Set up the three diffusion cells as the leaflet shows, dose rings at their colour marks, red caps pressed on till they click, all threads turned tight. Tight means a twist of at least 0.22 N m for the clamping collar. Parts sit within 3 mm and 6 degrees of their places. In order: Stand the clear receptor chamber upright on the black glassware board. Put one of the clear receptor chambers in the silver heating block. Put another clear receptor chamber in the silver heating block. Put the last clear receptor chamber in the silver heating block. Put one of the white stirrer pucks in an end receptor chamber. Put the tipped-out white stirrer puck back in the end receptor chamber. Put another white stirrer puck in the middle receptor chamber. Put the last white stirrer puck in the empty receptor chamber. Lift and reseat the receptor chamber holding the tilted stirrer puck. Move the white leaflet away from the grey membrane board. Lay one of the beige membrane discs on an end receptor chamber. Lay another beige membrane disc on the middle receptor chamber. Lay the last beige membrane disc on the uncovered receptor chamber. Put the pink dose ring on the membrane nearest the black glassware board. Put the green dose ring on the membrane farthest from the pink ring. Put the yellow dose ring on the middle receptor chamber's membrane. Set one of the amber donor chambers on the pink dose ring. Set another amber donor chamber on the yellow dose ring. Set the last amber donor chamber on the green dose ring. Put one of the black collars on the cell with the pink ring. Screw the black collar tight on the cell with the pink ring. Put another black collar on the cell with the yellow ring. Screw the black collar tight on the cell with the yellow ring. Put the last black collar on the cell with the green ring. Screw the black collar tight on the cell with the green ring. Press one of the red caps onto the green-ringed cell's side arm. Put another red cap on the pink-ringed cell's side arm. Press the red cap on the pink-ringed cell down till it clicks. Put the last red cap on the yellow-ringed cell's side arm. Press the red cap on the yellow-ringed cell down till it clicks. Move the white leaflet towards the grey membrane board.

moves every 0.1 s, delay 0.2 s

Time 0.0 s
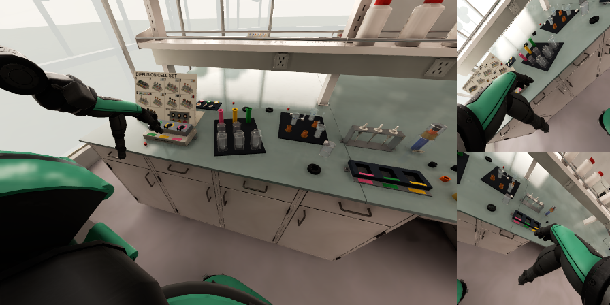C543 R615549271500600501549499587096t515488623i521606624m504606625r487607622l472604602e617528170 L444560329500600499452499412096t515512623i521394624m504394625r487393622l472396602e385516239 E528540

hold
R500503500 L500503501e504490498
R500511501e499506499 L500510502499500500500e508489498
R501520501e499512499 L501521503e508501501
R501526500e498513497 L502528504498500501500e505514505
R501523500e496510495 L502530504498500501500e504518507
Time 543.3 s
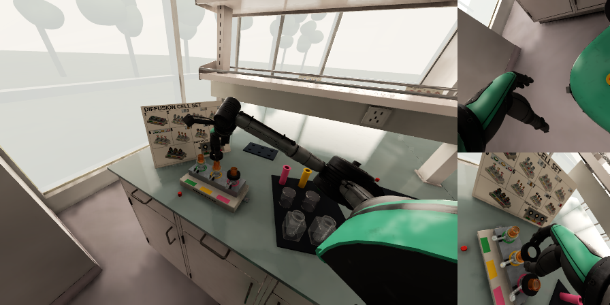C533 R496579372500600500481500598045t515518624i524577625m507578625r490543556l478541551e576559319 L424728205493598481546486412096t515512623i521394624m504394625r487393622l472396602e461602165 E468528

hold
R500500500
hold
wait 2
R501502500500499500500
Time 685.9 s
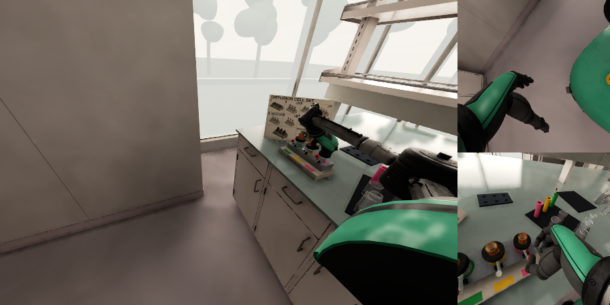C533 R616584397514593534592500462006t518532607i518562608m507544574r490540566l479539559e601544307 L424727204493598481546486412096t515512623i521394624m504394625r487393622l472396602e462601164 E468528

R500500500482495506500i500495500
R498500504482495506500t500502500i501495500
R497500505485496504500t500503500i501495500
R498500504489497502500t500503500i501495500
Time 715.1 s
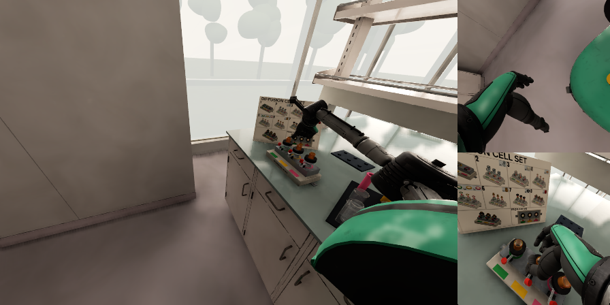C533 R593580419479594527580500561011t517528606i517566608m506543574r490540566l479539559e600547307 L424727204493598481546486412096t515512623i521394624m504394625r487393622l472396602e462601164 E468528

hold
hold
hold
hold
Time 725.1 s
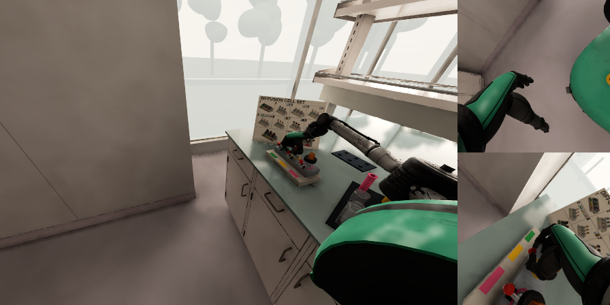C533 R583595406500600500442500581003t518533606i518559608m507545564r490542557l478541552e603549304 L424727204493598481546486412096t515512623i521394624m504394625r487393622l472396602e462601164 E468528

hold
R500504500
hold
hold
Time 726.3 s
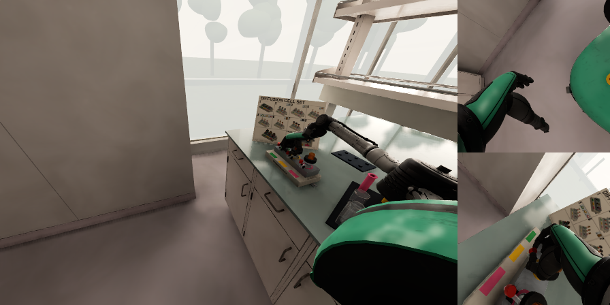C533 R583596406500600500441500581003t518534605i518559608m507545564r490542557l478541552e602549305 L424727204493598481546486412096t515512623i521394624m504394625r487393622l472396602e462601164 E468528

R501507500
hold
hold
R501501501500500500500
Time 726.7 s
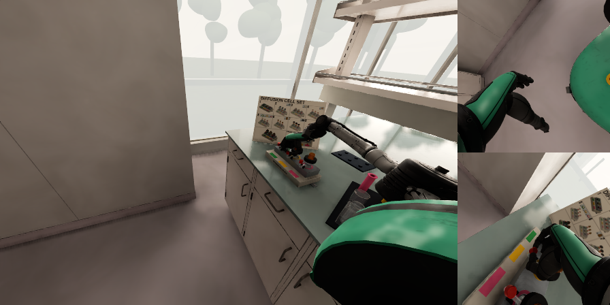C533 R583597406500600500441500581003t518533605i519558607m507545564r490542557l478541552e602550305 L424727205493598481546486412096t515512623i521394624m504394625r487393622l472396602e462601164 E468528

hold
hold
hold
hold
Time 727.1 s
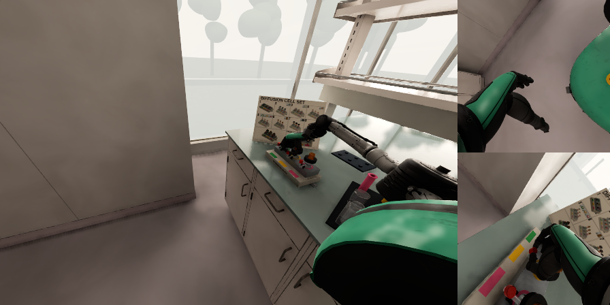C533 R583596406500600501441499581003t518533605i519558607m507545564r490542557l478541552e602549305 L424727204493598481546486412096t515512623i521394624m504394625r487393622l472396602e462601164 E468528

R500500501
hold
hold
hold
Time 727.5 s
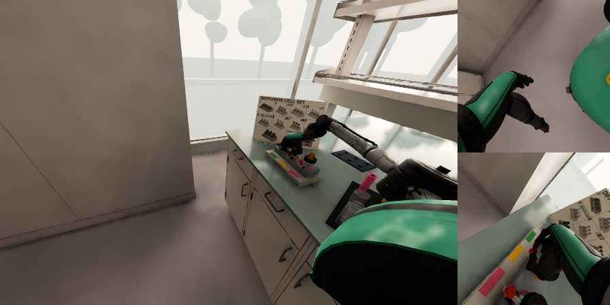C533 R583596406500600500441500581004t518533606i519558607m507545564r490542557l478541552e602550305 L424727204493598481546486412096t515512623i521394624m504394625r487393622l472396602e462601164 E468528

Ri501497499
Ri500499500
Rt500499500i500501500
Rt500498500
Rt500497500i500502499
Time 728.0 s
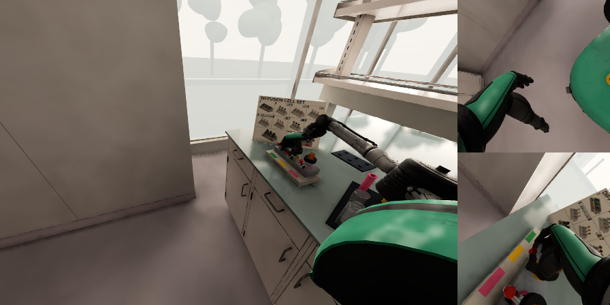C533 R583596406500600500441500581004t518533606i519558608m507545564r490542557l478541552e602550305 L424727204493598481546486412096t515512623i521394624m504394625r487393622l472396602e462601164 E468528

Rt500497500i500502500
Rt500495500i499507500m500500502r500499501l500500501
Rt500497501m500499505r500500503l500500503
Rt500499501m500500506r500500504l500499503
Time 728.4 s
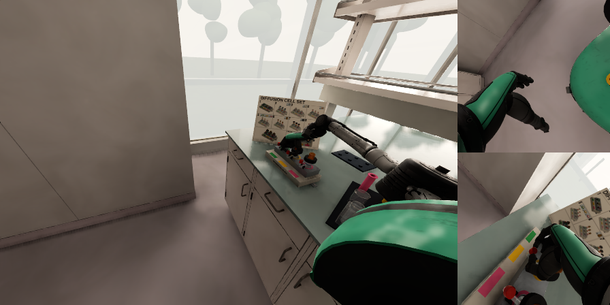C533 R583597406500600500441500581008t518530605i519560607m507545564r490542557l478541552e602550305 L424727204493598481546486412096t515512623i521394624m504394625r487393622l472396602e462601164 E468528

Rm500500506r500499503l500500503
Rm499500505r500500502l500500502
R502498500r500500502
R503494499499499500500r500500502l500500502
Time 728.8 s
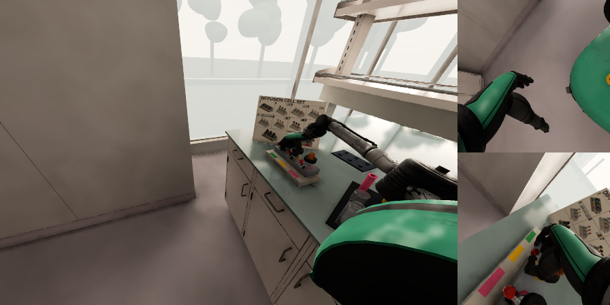C533 R583596406500600500441500581014t518527606i518566607m507544570r490542561l478540556e602550305 L424727204493598481546486412096t515512623i521394624m504394625r487393622l472396602e462601164 E468528

R503487500499494500500m500500501r500500502
R502483501499488499500r500500502
R501483501500485499500l501499501
R500486500500485500500r500499501
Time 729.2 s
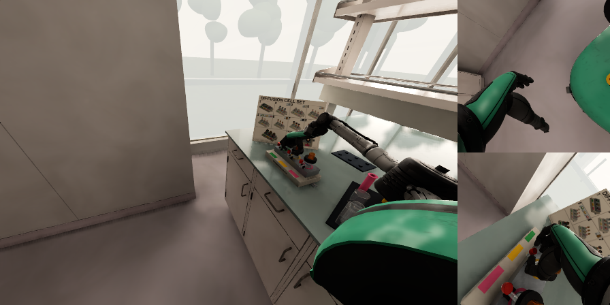C533 R584593406500600499437500577013t518527606i518567607m506544574r490542564l478541558e599550307 L424727204493598481546486412096t515512623i521394624m504394625r487393622l472396602e462601164 E468528

R500491500500490500500r500499501
Rl500499501
hold
hold
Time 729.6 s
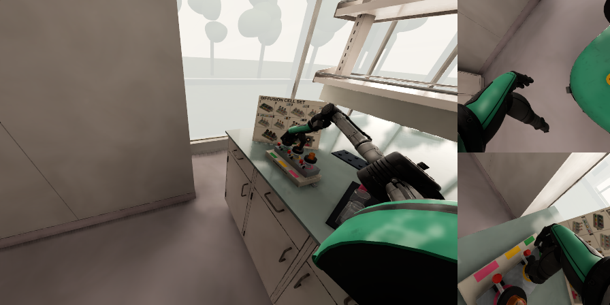C533 R584588406500600499424501565013t518527606i518567607m506544574r490541565l479540559e595549311 L424727204493598481546486412096t515512623i521394624m504394625r487393622l472396602e462601164 E468528

Rt500505500i500496501
hold
Ri501495500
Rt500502500i501494500
hold
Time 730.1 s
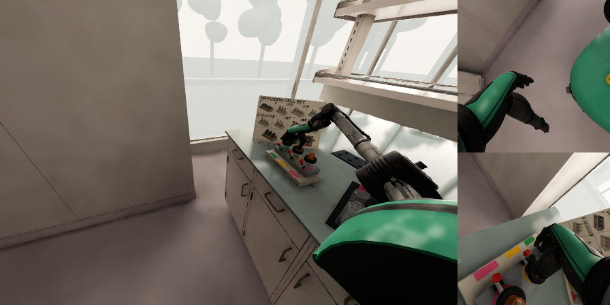C533 R584588406500600499424501565009t518530607i518564608m506544574r490540566l478539560e595549311 L424727204493598481546486412096t515512623i521394624m504394625r487393622l472396602e462601164 E468528

Rt500502500i500495500
Rt499502500i500494500
Rt500503500
Rt500503500i501495499
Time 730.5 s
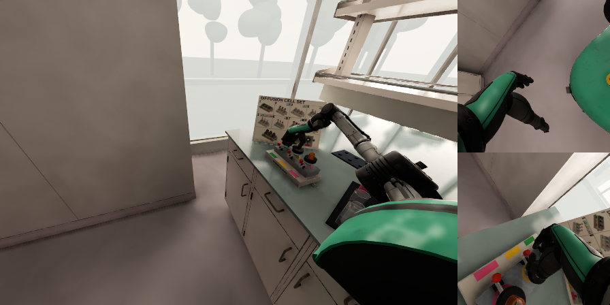C533 R584588406500600499424501565003t518533607i519558608m506544574r490540566l478539560e595549311 L424727204493598481546486412096t515512623i521394624m504394625r487393622l472396602e462601164 E468528

Rt500503500
Rt500503500
Rt500503500
Rt500505500
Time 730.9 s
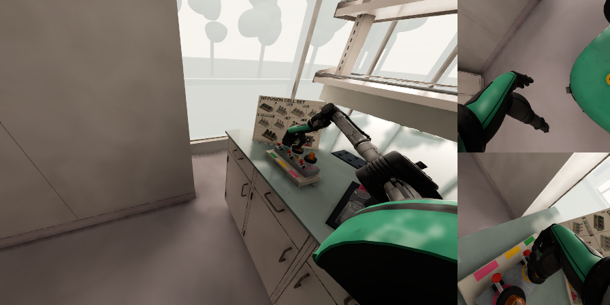C533 R584588406500600499424501565000t518537607i519552608m506544574r490540566l478539560e595549311 L424727204493598481546486412096t515512623i521394624m504394625r487393622l472396602e462601164 E468528

Rt500505499
Rt500502498i500498499l501500499
Rt500502498i500496498m500500498r500500498l501501498
Rm500500497r500500497l501500497
Rm500500497r500500497l500500497
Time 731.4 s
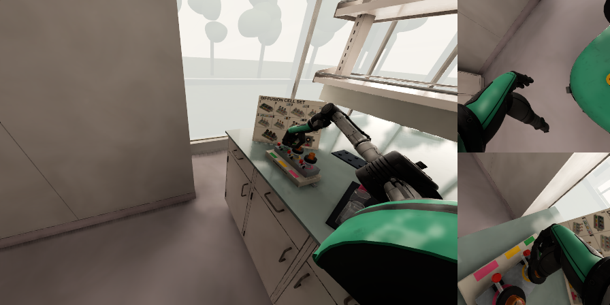C533 R584588406500600499424501565000t517540607i519552608m506544574r490540566l479539559e595549311 L424727204493598481546486412096t515512623i521394624m504394625r487393622l472396602e462601164 E468528

Rt501502499m500500497r500500497l500500498
Rr500501498
Rm500500498l500501499
R499502499500499500500
R498505499501499501500i500498499
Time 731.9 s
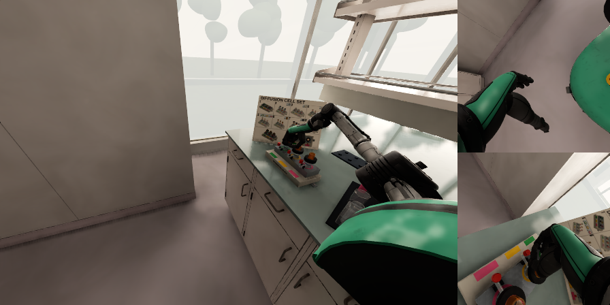C533 R584588406500600499424501565000t518540606i519551607m506544569r490541561l479539556e595549311 L424727204493598481546486412096t515512623i521394624m504394625r487393622l472396602e462601164 E468528

R499506499
R500506500t500501498
R500504500
R499503500i500499499
